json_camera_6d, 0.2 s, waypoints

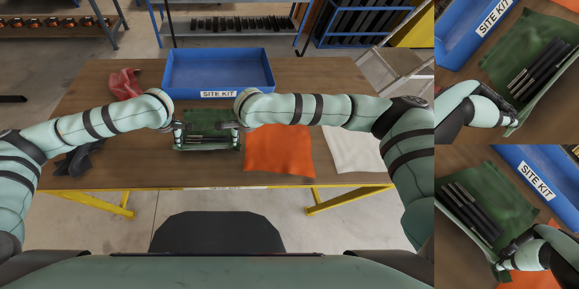R 59 -5 565, -5 79 61, -3 -61 79, 0, tips 13 37 105, 18 44 106, 4 41 106. L -130 -3 564, 2 79 61, 0 61 -79, 0, tips 13 -36 106, 19 -43 106, 3 -38 105. Base. Head 0 55. Camera 555, 0 -52 -86
{"right": {"position": [0.059, -0.005, 0.565], "rotation": [-0.998, -0.017, -0.056, -0.034, -0.613, 0.789], "gripper": 0.000, "thumb": [0.013, 0.037, 0.105], "index": [0.018, 0.044, 0.106], "middle": [0.004, 0.041, 0.106]}, "left": {"position": [-0.130, -0.003, 0.564], "rotation": [1.000, -0.017, -0.010, 0.002, 0.613, -0.790], "gripper": 0.000, "thumb": [0.013, -0.036, 0.106], "index": [0.019, -0.043, 0.106], "middle": [0.003, -0.038, 0.105]}, "base": [0.000, 0.000, 0.000], "head": [0.000, 0.959]}

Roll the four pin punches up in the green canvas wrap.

{"right": {"position": [0.060, 0.026, 0.564], "rotation": [-0.999, -0.014, -0.050, -0.038, -0.461, 0.886], "gripper": 0.000, "thumb": [0.017, 0.073, 0.086], "index": [0.015, 0.022, 0.094], "middle": [0.004, 0.029, 0.099]}, "left": {"position": [-0.131, 0.027, 0.564], "rotation": [1.000, -0.018, -0.008, 0.001, 0.462, -0.887], "gripper": 0.000, "thumb": [0.017, -0.071, 0.087], "index": [0.015, -0.021, 0.094], "middle": [0.005, -0.027, 0.098]}, "base": [0.000, 0.000, 0.000], "head": [0.000, 0.959]}
